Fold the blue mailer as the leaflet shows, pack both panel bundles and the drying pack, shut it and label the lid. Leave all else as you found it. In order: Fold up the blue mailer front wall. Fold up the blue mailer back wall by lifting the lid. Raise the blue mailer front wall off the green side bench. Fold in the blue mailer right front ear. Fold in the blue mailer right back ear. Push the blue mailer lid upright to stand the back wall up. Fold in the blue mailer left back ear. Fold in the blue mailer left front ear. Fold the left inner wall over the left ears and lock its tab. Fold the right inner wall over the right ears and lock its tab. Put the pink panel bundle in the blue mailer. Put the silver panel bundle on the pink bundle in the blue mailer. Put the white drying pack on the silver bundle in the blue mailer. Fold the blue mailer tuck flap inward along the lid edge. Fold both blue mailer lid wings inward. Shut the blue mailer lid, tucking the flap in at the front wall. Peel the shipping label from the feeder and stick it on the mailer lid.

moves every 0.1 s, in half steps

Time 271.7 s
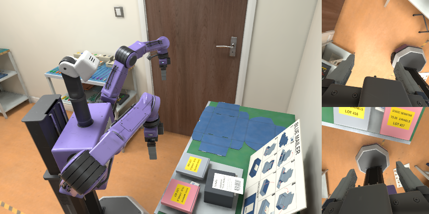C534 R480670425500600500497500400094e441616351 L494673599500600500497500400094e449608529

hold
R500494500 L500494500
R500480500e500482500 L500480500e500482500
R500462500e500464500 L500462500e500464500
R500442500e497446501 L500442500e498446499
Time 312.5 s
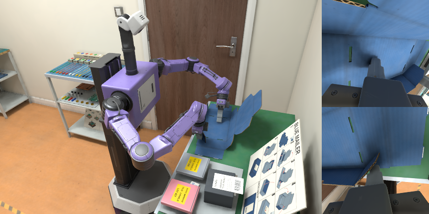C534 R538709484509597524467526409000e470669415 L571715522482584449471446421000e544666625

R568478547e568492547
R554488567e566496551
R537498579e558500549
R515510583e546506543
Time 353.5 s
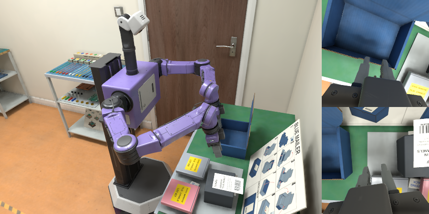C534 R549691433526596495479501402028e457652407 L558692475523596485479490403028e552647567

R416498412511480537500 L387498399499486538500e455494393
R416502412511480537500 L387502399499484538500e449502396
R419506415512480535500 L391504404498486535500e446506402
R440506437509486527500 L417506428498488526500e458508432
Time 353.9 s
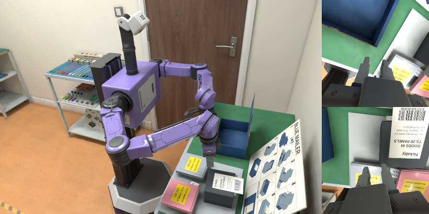C534 R537691420508600503489503401028e451650405 L542692460505599486489487401028e544647551

R463504462
hold
hold
hold
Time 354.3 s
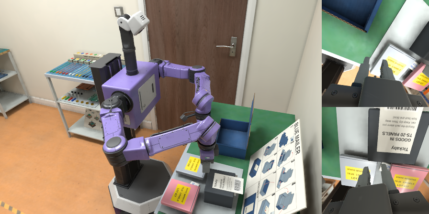C534 R533692415501600505492505400028e449650405 L535692455499599486493486401028e541647546

hold
B500500499
B503500491
B509500476
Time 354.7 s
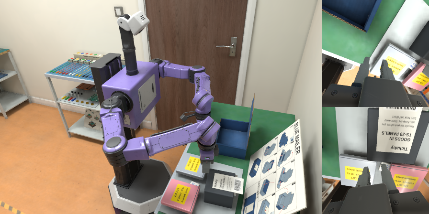C534 R532692415501600505492505400028e449650405 L535692455499599486493486401028e541647546

R501500498 L498500499 B516499457
R500502496 B521499442
R499502493 L498502495502502501500 B525498432
R497500496 L497500496 B527498428
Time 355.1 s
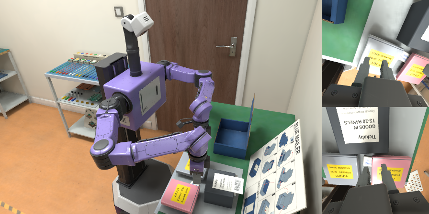C534 R520692399502600505477505403028e436650401 L529692438497599486478486403028e548647527

L498498499 B526498428
B524499435
B520499445
B515499459
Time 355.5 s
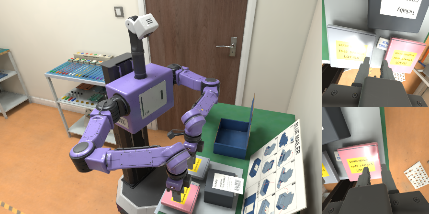C534 R501692382503600505460505409028e419650400 L517692419494599488460486409028e552647503

B508500476
R502498505 L501498503
L504498506498498499500
R504498504
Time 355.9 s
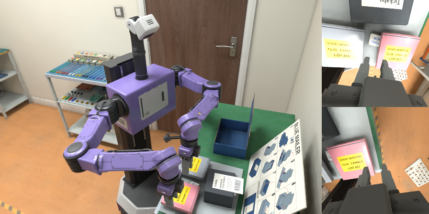C534 R496692379503600505456505410028e415650400 L514692415494599488456486411028e553647497

hold
hold
hold
L500500500
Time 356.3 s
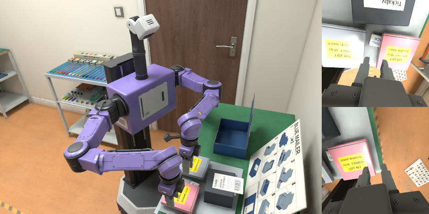C534 R497692379503600505456505410028e416650400 L514692415494599487457486411028e553647498

hold
hold
hold
R501524498500498500472 L498524499500498500472
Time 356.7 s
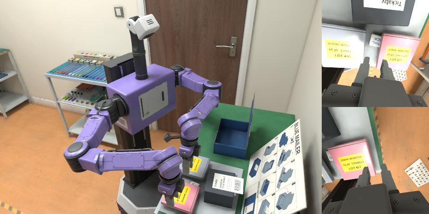C534 R497692379503600504456505410028e416650400 L514692415494599487457486411026e553647498

R502546496500496500500 L496546498500496500500
R503568495 L496568498e501536498
R504578493500494500500e502518501 L497578496500496500500e501542498
R503582495e499532502 L499582497e499546497
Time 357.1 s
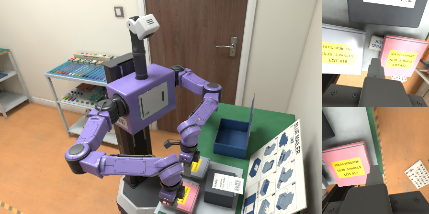C534 R497701378503600505458505409000e416653400 L513701415494599487459486410000e553651497

R501578498e499534502 L499578497e498542499
R502558505 L496558494
R505534513 L495534488
R509514518 L491514482
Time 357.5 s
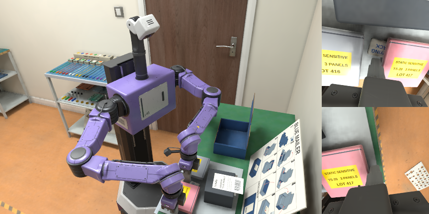C534 R498710379503600505459505409000e416657400 L513710414494599487459486410000e552656497

R508504520 L491504482
R505500516
R505494512 L495494491
R505464512 L496464494
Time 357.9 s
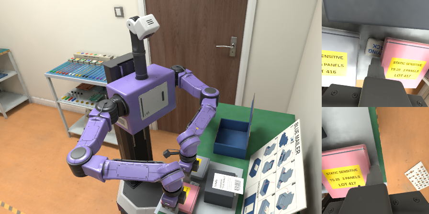C534 R498710380502600503459504409000e416657400 L512710412495599488459487410000e550656496

R510430516 L500430500e504468500
R523408534e505472498 L513406518497498501500e526458515
R540404555 L530402539e550456534
R557418575 L546416561e573460552
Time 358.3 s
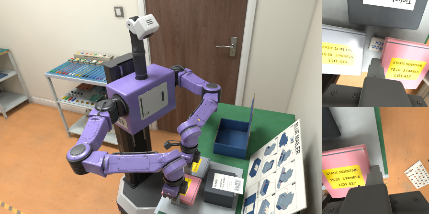C534 R500698384502600503458504409000e417653400 L515698415496599488459487409000e552651497

R570434588 L559432574e583466563
R578454599 L566450584499498502500e586478574
R581472607504496497500 L569468590e586488583
R582486610 L571482595e581494585
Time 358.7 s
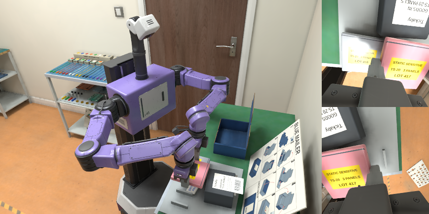C534 R511691396502600503459503409000e426649400 L525691428496599488460488409000e564647507

R583494612 L573492596501498503500e577500592
R584498611 L575496597502498501500e571504595
R585498613 L575496597e565504599
R585498613505496498500 L573498596502498501500e559506603
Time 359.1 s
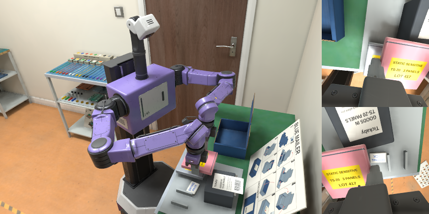C534 R523691411502600503460503409000e437647401 L537691443497599490461489409000e576647521

R583498612 L573496596502498501500e552506606
R583500612 L573498596e545506607
R583500612 L575496597502498501500e539506611
R583498612504498497500 L575496597e532506612
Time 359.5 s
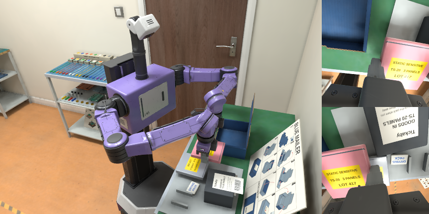C534 R535691425502600503461504408000e451646404 L548691458497600491461491408000e583647536

R583498612 L575496597502498501500e525504613
R583498612504496497500 L573498596e518504616
R583498612 L573498596502498501500e512510615
R583498612 L573498596e505510616
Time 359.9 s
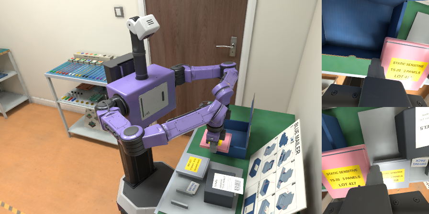C534 R546691440501600503462503408000e465644411 L560691472497600493462492408000e586648553

R583498612504498497500 L573498596502496501500e499510615
R582498614 L575498597e492510612
R582498614504498497500 L573496596
R582498614 L573496596502498501500
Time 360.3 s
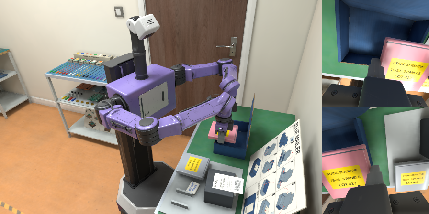C534 R558691455501600503462503407000e478643422 L571691487498600494463494407000e586649570

R577498610504496497500e576500595 L568496592
R559498585 L551498568500498500500
hold
L509498513
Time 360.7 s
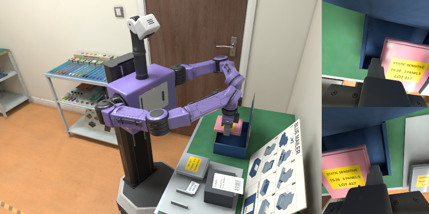C534 R567691465501600503463503407000e487643434 L579691498498600495464495407000e583650583

hold
R502498514
hold
R505502513 L500500496
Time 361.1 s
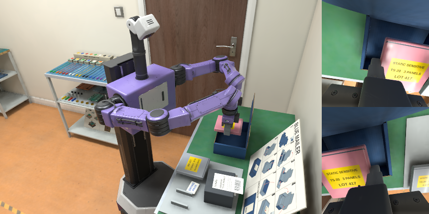C534 R567691466501600503463503407000e488643434 L580691499499600496464495407000e582650584

R520512505 L513510487
R534526494504500497500 L527524478
R539544493 L532544476
R536560495 L529558477
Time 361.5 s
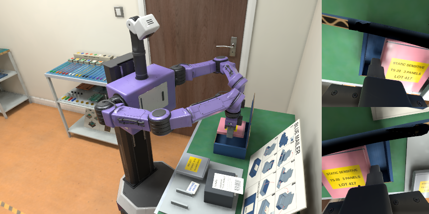C534 R571695464501600503463504407000e490645437 L584695497499600496464495407000e583651582

R524570501e511544514 L517570484
R513576506 L506574487e500528496
R506578510 L500578491497502501500e500530496
R504576511 L496576494e499528497
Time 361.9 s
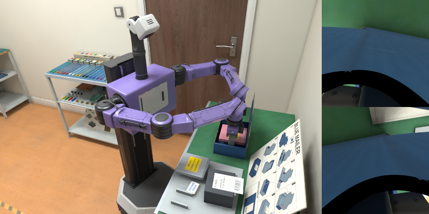C534 R573706463502600503463503407000e491651439 L586706496499600496464496407000e583654582

R503564513 L496562494e499524497
R503546513 L494546495497500501500
R501532512 L494532495
R499524511 L494524495
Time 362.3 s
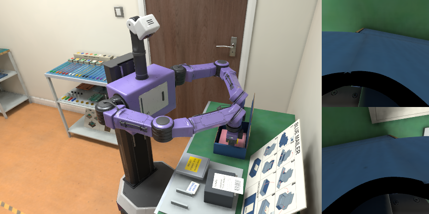C534 R573713463502600503463503407000e491655439 L586714496499600496464496407000e583657582

R499516506 L497514496
R498510504 L497508501
R498502499 L500502504
R496494496 L501492507
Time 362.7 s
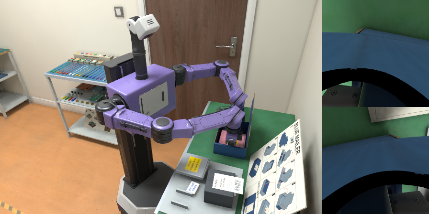C534 R573715463502600504463504407000e491656438 L586715496499600495464495407000e583657582

R496458494 L501458507
R498418495 L502418505
R499382497e500440500 L501382503
R498372499e500438504 L499372502
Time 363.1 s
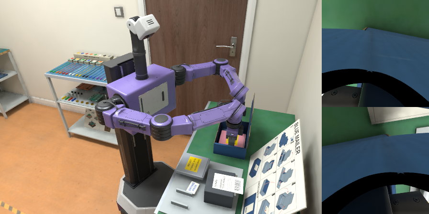C534 R573704462503600504463505407000e490652437 L586704497498600495464494407000e582655583

R497400501 L499400502
hold
hold
hold
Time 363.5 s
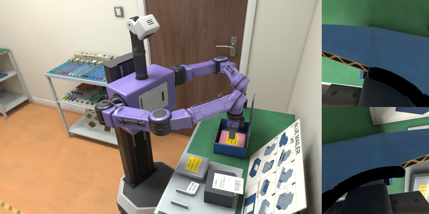C534 R572694462503600504463505407000e490646438 L586694497498600495464494407000e583651583

hold
R500498500
R496496496 L495496497
R469488476 L472486480
R441478453500502500500e450486426 L445474457502502501500
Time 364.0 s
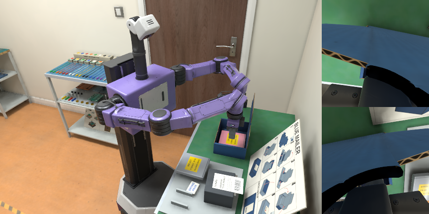C534 R572693462503600504464505407000e490645437 L585694497498600495464494407000e583651582

R411478432e426490397 L418474435
R395484419502504501500e409494390 L400482422502504501500e521490412
R386492415502504501500e397496393 L393492418500504500500e519492402
R386500415e392500402 L393498418500506500500e513496397
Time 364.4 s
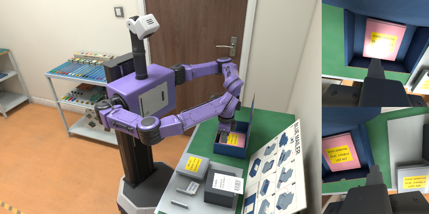C534 R558691451503600505462506408000e478644421 L573691486498600496462495407000e586649571

R385500416499504502500e387500413 L393500418e508494393
R384500414499504502500e386502424 L394498416500504500500e502490387
R382500413499506502500e380502432 L392500415500504500500
R382502413e382508441 L392502415499504502500
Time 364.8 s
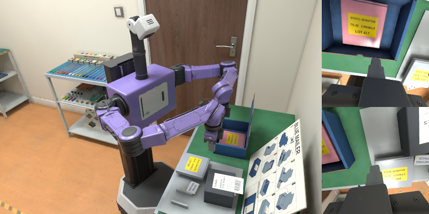C534 R542691439504600504460505408000e461644409 L557691474498600496460496408000e586647554

R384508414501506503500e375510450 L393506418499506502500
R386514415e375514458 L393512418
R386520415501504503500e376516467 L395520419498506499500
R392524420501504503500e378522475 L400524422
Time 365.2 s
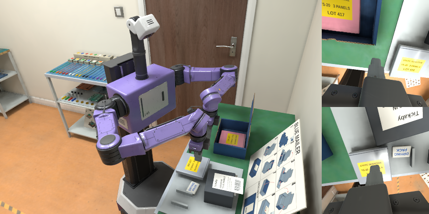C534 R525692426503600504458505410000e442646402 L541692461497600496458495409000e583646537

R418522440 L426520443
R451514464 L454512466
hold
hold
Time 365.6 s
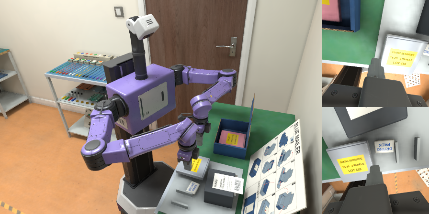C534 R515695418503600505457506410000e431648400 L532694454498600496457496410000e579647527

L500502500499500502500
hold
R498500499
hold
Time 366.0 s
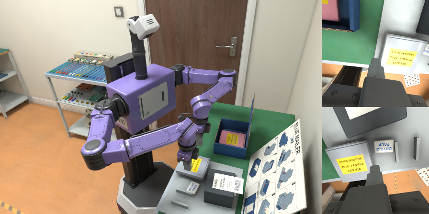C534 R515695418502600505457505410000e431648400 L532695454498600496457495410000e579647527

R500510500 L500510500
R500528496500498500500 L497528496500498500500
R499548493500496500500 L494548495500496500500
R499560493 L494560495
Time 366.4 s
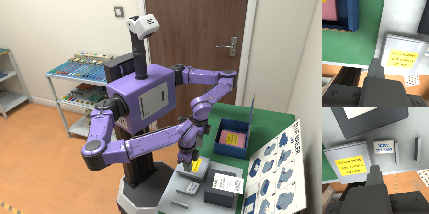C534 R515698418502600505457505410000e431649400 L531698454498600496458495410000e579648526

R499566493e496538500 L496566496e500538496
R499568497 L498566499500498500500e498544499
R501558503 L497556496
R505538509 L495538491
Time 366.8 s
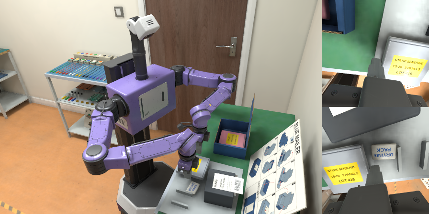C534 R514708417502600505458505409000e431655400 L531707453498600496459495409000e579654526

R506520514 L494520486
R508508520 L491508482
R506502519 L492502485
R505500513 L495500488
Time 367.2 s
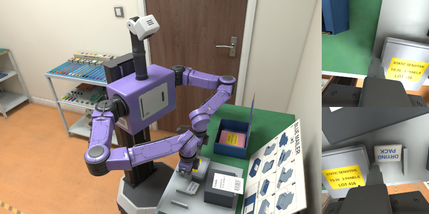C534 R515710419502600504458505409000e432656400 L530710451498600496459495409000e577655523

R504480511501498498500 L495480491
R505446512 L496448494e500474496
R513416518 L505416503
R529398532e531448504 L519398516
